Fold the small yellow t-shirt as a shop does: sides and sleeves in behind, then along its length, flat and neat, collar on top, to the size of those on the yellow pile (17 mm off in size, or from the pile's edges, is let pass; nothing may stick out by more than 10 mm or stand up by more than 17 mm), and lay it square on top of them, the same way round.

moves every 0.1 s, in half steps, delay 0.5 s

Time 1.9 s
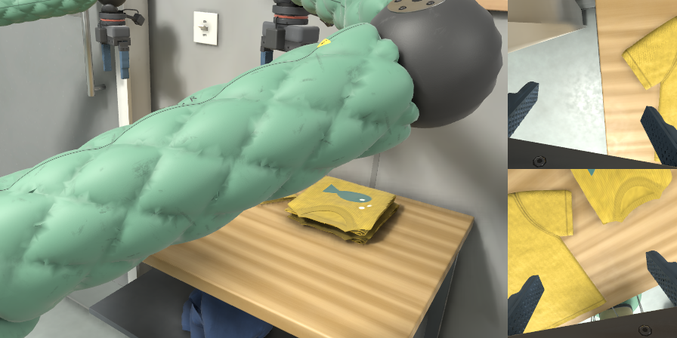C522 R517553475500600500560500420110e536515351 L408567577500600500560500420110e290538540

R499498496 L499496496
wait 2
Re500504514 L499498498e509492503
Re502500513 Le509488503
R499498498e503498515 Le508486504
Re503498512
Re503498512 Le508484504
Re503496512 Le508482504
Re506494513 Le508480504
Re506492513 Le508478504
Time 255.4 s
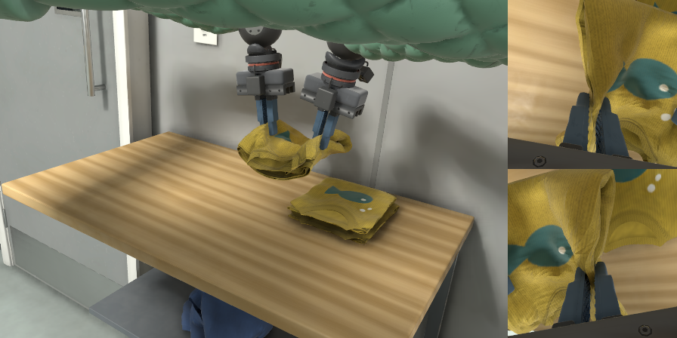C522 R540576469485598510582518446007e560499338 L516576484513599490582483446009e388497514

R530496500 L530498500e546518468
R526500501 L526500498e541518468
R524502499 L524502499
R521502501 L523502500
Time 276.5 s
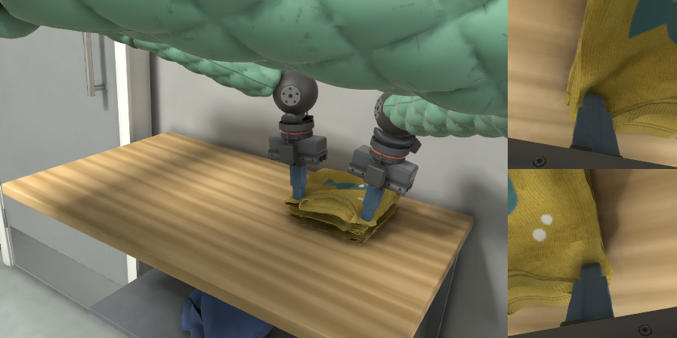C522 R559606452488599508582514444000e559509328 L528606472511599493582487444000e403513502

R499472498 L496472498
R498468497 L496466498
R496464498 L497462500e511488494
R496464498 L497462500
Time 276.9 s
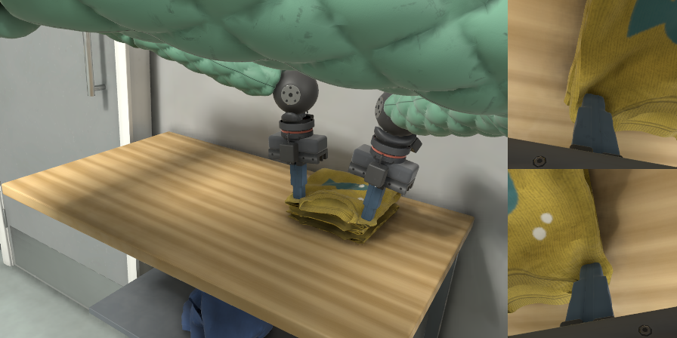C522 R559604452488599508582514444000e559509327 L529605472511599493582487444000e403512502

R498476497 L497474500
R499488498 L496490498
hold
hold
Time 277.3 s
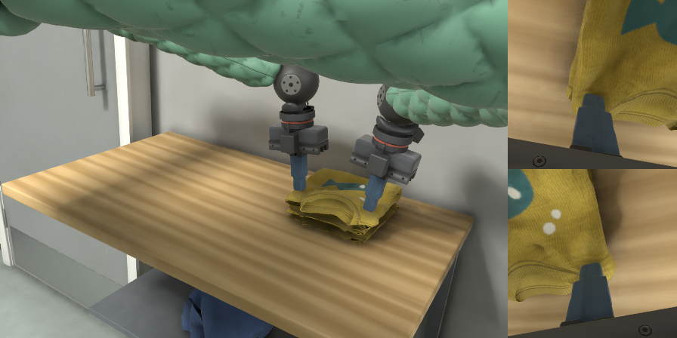C522 R559599452488599508582514444000e560507326 L528599472511599493582487444000e402509504

hold
R496488495500500500540 L493486498499500498540
R494478492500500500540 L491476495499500498540
R494468489502500499540 L488470494499500498540
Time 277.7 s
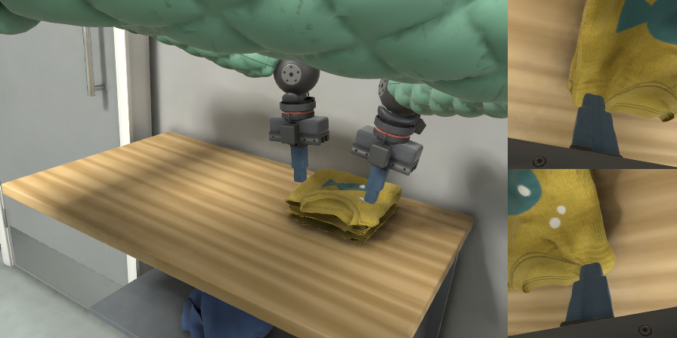C522 R559596452488599508582514444000e560506325 L528596472511599493582487444000e402507504

R493464488503500500540e501490502 L487466493500500500540
R493462488501500502540 L485462494499500498540
R493460485501500502540 L485458494499500498540
R492458483501500502525 L484458492499500498536
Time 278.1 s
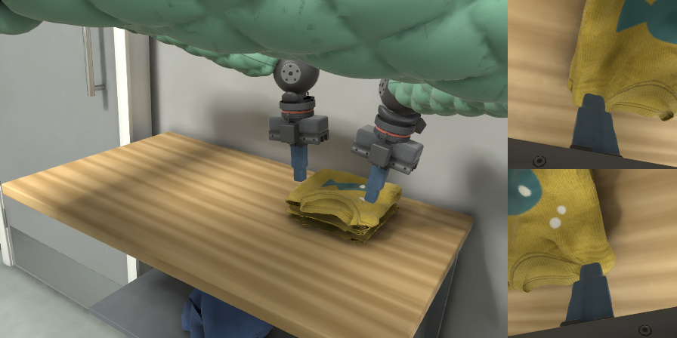C522 R559594451488599508582514444014e560506324 L528594471512599492582486444003e401506505

R492454483 L486454491e503482500
R493454485 L484456492499500498500
R493458485500500503500 L485456494
R492460486 L484460492499500498500
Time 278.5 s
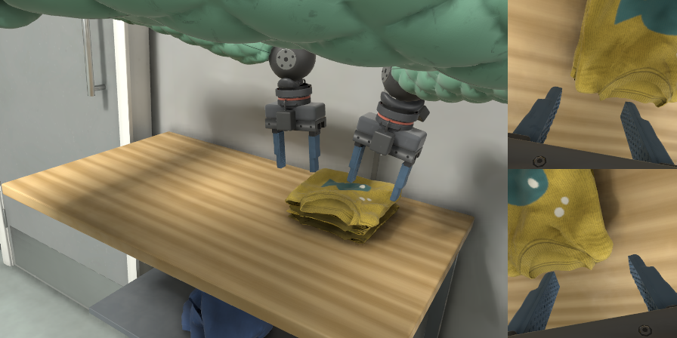C522 R558588448488599509582515444095e560502320 L525587470513599492582485445084e398503507

R493462488 L487462493
R494468489 L488468494
R495474491 L489474496
R495484494 L493484498
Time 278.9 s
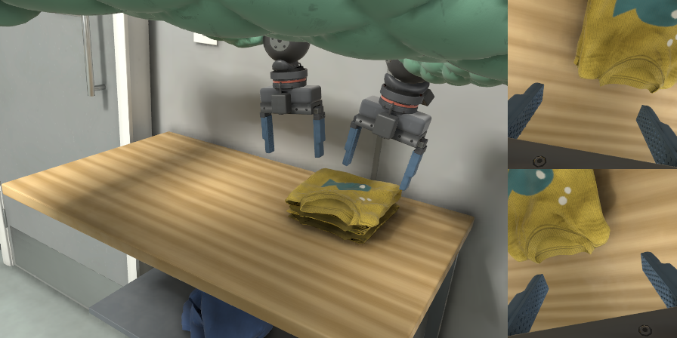C522 R558579445487599509581516444100e560500315 L523579469514599491582484445100e396497509

hold
hold
hold
hold
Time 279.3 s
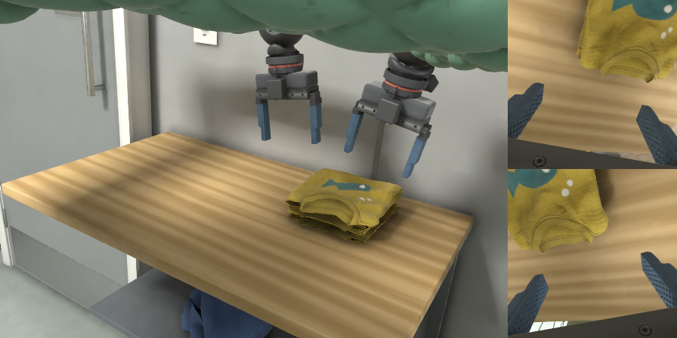C522 R557573443486599509581517444100e560498312 L521573467514599491582483445100e394494511

R498506507499500498494 L491496505498500497494
R500518513e502506536 L486496511496500495500
R499524518499500496500 L480498520495500494494
R497524520498500494500 L480498523497500492500e480514510
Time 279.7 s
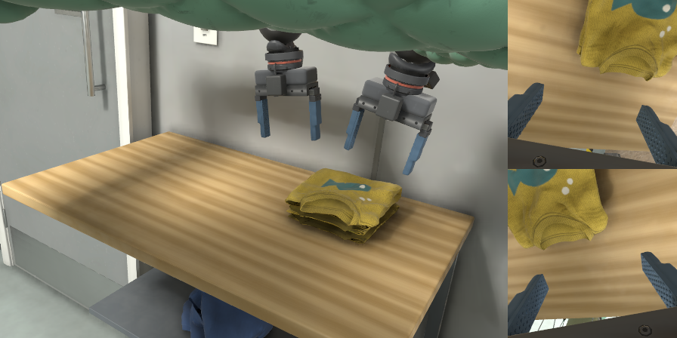C522 R557572443486599509581517444100e560498312 L521572467514599491582483445100e394494511

R495526519496500495494 L478496527497500492494e474514512
R495526519496500495500 L478494527494500492500e476520511
R496524521499500496494 L476496528494500492494e470520513
R491526525499500496500 L475498527495500491500
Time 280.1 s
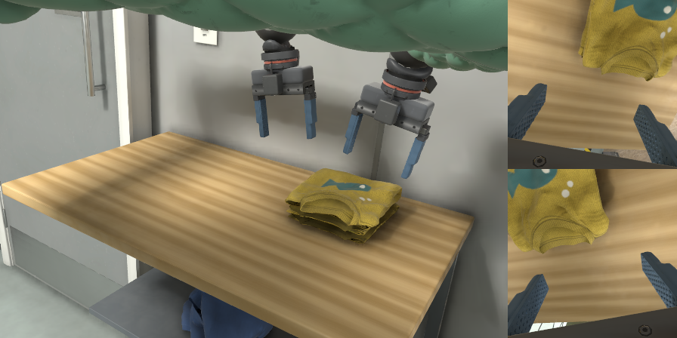C522 R557576445487599509581516444094e560498315 L519572469516598489581480445088e390496513

R491526527496500495494 L477498525495500491494
R488524530496500495500 L480494523494500492500
R484528532498500497494 L481496522495500494494
R484530532499500496500 L484498515496500495500
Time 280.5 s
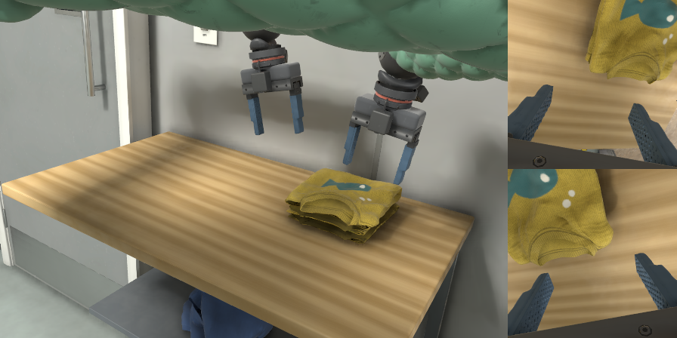C522 R557582450490599507582512444082e560500321 L515572475522596485580474446076e381497517

R483530533498500494494 L490498507498500497494
R480530536e493516566 L496496501
R478528540498500497494 L499496498500500500494
R479530539496500495500 L497496500
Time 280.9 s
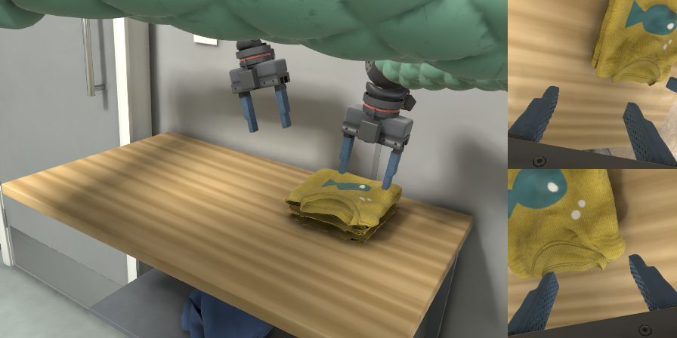C522 R555588456493600504582509444070e560503329 L511572480527595482578467447064e374500520

R484536522498500497494 L497498500500500500494
R492540509
R499536498502500499494 L496496498502500499494
R498530497
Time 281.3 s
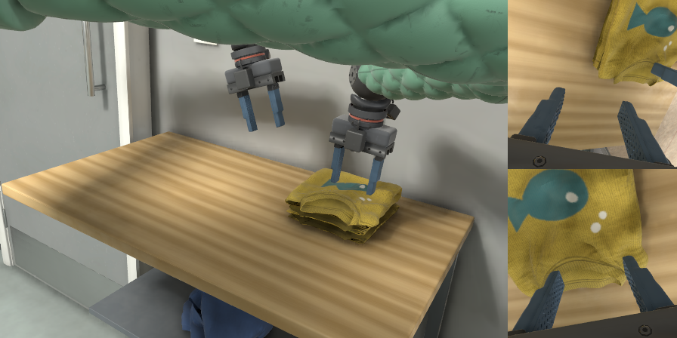C522 R551595464495600503582505444058e559505339 L510572482528594481578466447052e372500521

R497518500502500499494
R497512500500500500500 L497496500
R497506500500500500494
R497498500
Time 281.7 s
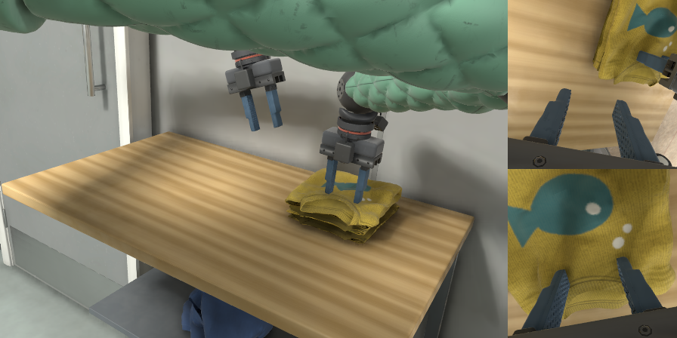C522 R550604467497600502582504444046e558510344 L510572482528594481578466447040e372500521

R497480500500500500494
R500460500e500488513
R510448507500500500495e500480520
R523448513e498486524
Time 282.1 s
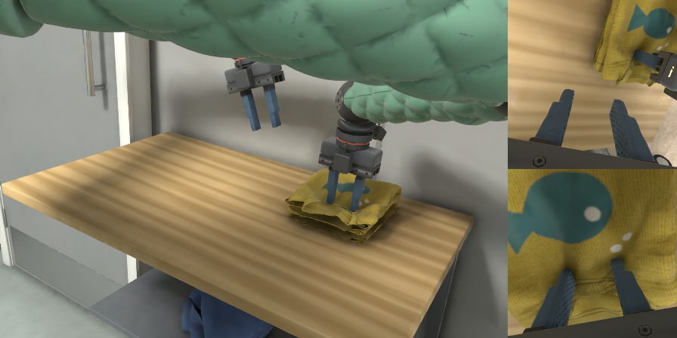C522 R550607467497600502583504444034e558511345 L510572482529594481578466447040e372500521

R530468520
R529494518
R517520512
R505534504
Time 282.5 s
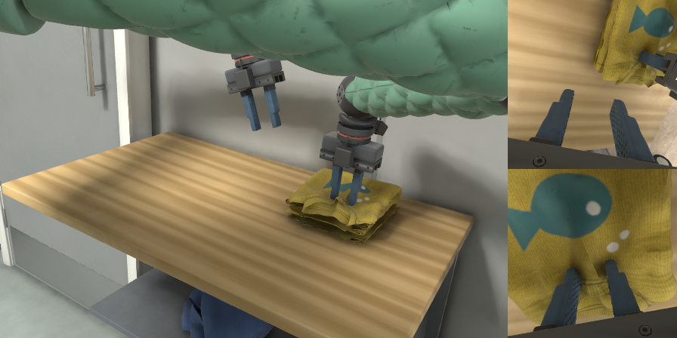C522 R551601467497600502582504444024e558508344 L510572482529594481578466447040e372500521

R499536498
R498528497
R496518498
R496512498
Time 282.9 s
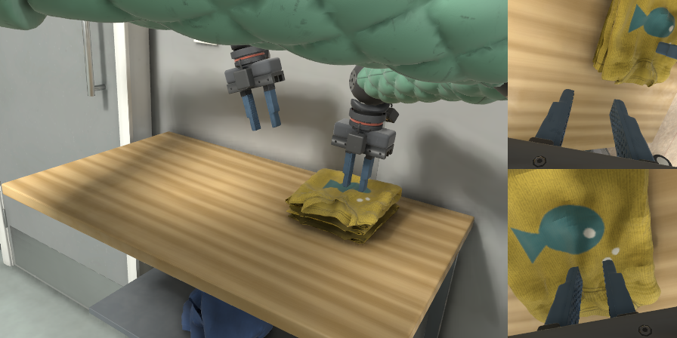C522 R557599471497600502583504444024e558508347 L510572482529594481578466447040e372500521

R497506500
R497498500
R497478500
R501458502e499488516
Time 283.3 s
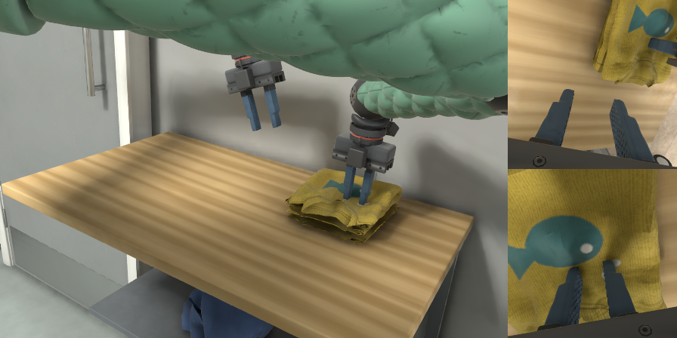C522 R557606471497600502582504444024e557511348 L510572482529594481578466447040e372500521

R515448509e499482521
R529450518
R540468522
R539496521
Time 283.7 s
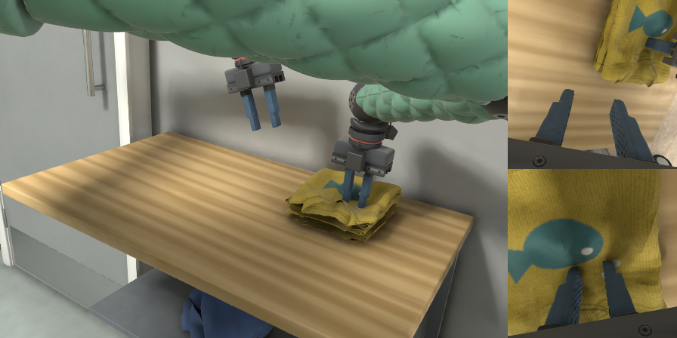C522 R557606471497600502583504444024e557511348 L510572482529594481578466447040e372500521

R524520515
R508532504
R499534498
R496528498
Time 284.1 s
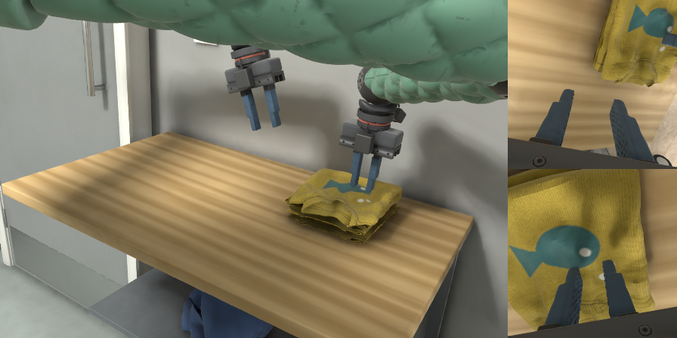C522 R563597474497600502583504444024e557507350 L510572482529594481578466447040e372500521

R496518501
R497512500
R497506500
R497498500
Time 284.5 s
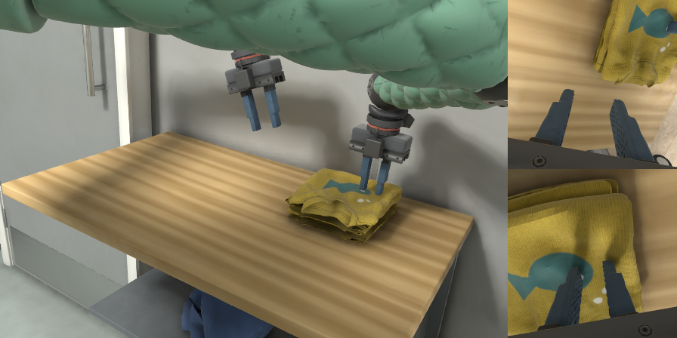C522 R566604475496600502583504444024e556511353 L510572482529594481578466447040e372500521

R497480500e496496518
R500460500
R510446510
R519448521
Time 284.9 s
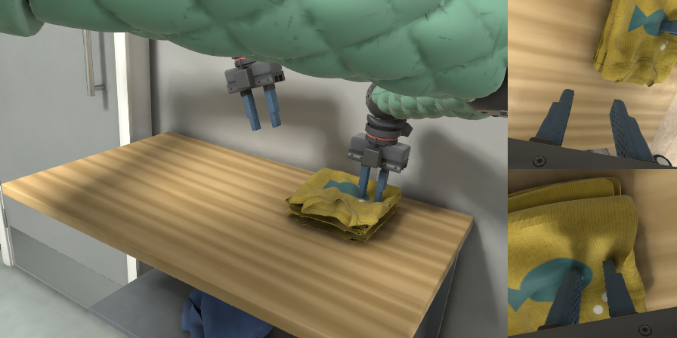C522 R566607476497600502583504444024e556512353 L510572482529594481578466447040e372500521

R525468529
R525496526
R517520515
R505534506
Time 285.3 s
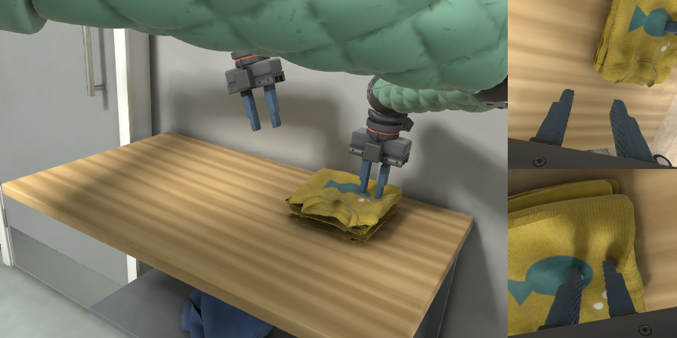C522 R567601476497600502583504444024e556509353 L510572482529594481578466447040e372500521

R497536500e487524533
R496530498
R499518498
R497512500
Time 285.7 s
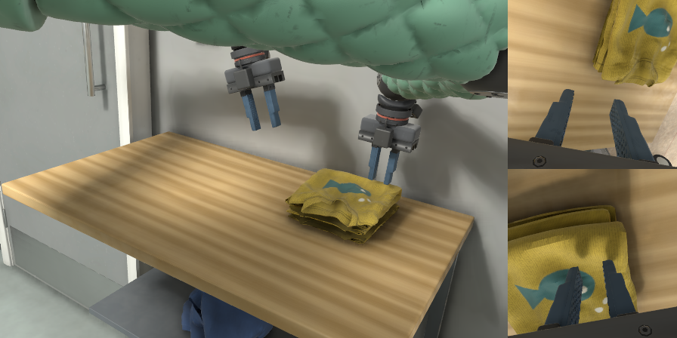C522 R572599482496600502583504444024e555510358 L510572482529594481578466447040e372500521

hold
R496496498
R497478500
R498458497
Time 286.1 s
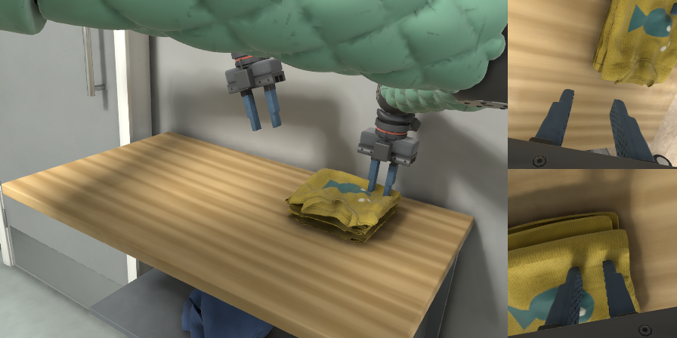C522 R572606482497600502583504444024e554512360 L510572482529594481578466447040e372500521

R498438494
R497428487e504474502
R496436475501500502500
R496450462504500505500
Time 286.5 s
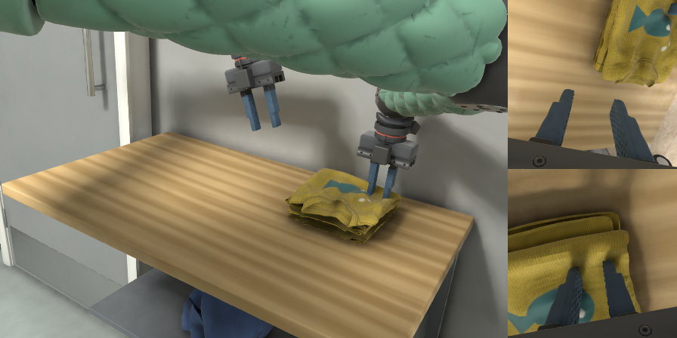C522 R572606482497600502583504444024e554512360 L510572482529594481578466447040e372500521

R498458448505500509500
R497454440506500511500
R494448434507500512500
R494444429510500513500
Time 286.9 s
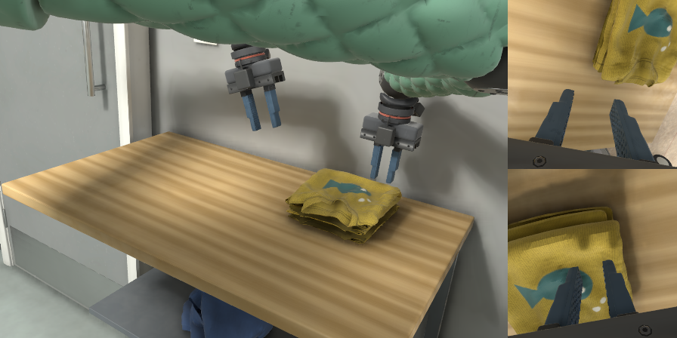C522 R572594479497600503583504444024e557506355 L510572482529594481578466447040e372500521

R494444429509500511500
R493448435507500512500e503490442
R494454446506500511500e502490456
R497464457504500509500
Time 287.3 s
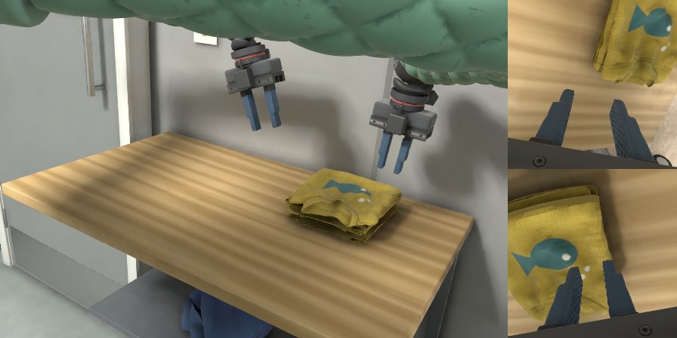C522 R572585468490599507582512444024e559503340 L510572482529594481578466447040e372500521

R496478475
hold
hold
hold
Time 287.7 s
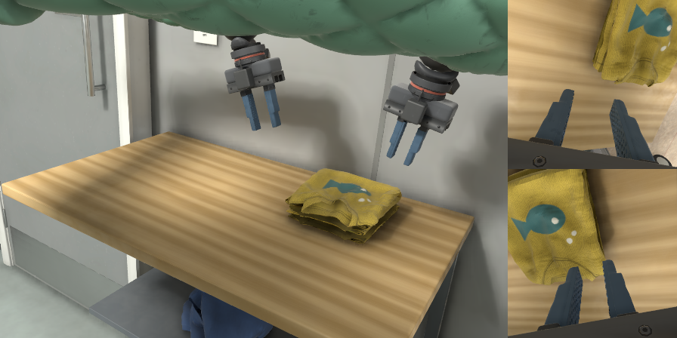C522 R571575454482598513580522445024e560500323 L510572482529594481578466447040e371500521

R491496495499500498536 L500500493501500502510
R484498489 L502502483502500503500
R479500483 L506506478502500503500
R475502481500500497500 L507508477502500503500
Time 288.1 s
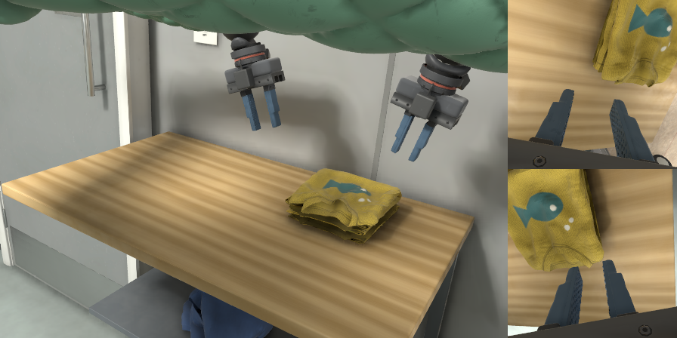C522 R571572451480597514580524445024e560499319 L510572482529594481578466447040e371500521

R473502481498500497500 L508510474504500505500
R468502482498498497500 L508510471504500505500
R469502479498500497500 L508512471504500505500
R467502477498500497500 L509512473505500506500e543502480
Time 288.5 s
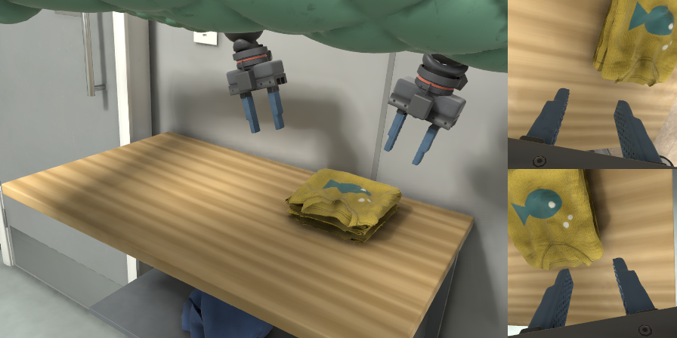C522 R569573449480597513580524445060e560499317 L511573479527595482578468447050e374500520

R467502477 L510512470505500506500
R469502479499500498500 L510510470504500505500
R470504480498500497500 L508512471504500505500
R473502481e501496504 L508508474504500505500
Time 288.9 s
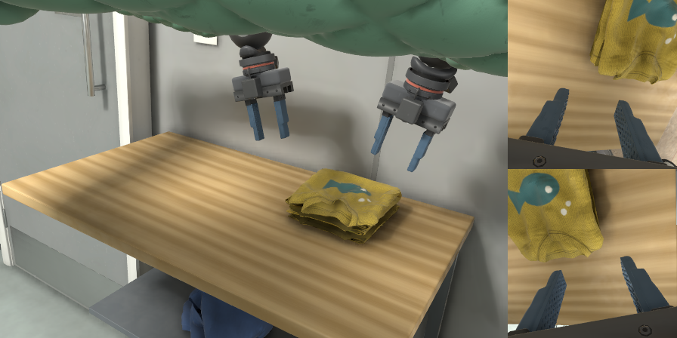C522 R564574445483598512581521445060e560499314 L513576474524596484579472446050e380500517

R478500484499500498500e501496504 L505506481
R480498487499500498500e500504507 L503504485501500502500
R487498493 L501502492501500502500
hold
